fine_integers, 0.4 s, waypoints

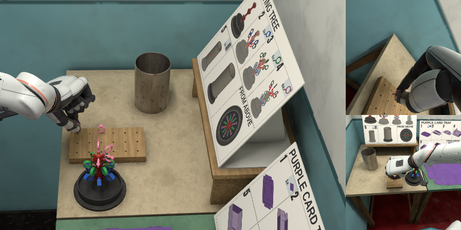R 570 73 98, 34 -11 -93, 54 84 10, 0, tips 21 57 176, 24 73 178, 9 61 97, -14 58 86, -30 57 78. Base. Camera 134 -906 1157, 44 57 -69, 83 -56 6
57008,7274,9848,8012,26533,-124,0,2137,5698,17606,2368,7267,17767,921,6134,9747,-1384,5763,8644,-3026,5728,7813,0,0,0

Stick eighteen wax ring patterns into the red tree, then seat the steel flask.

56291,5988,13239,11945,25772,1,47,2236,6232,17412,2467,6720,17624,923,6311,9114,-1477,5910,8173,-3048,5889,7343,-16,-8,0
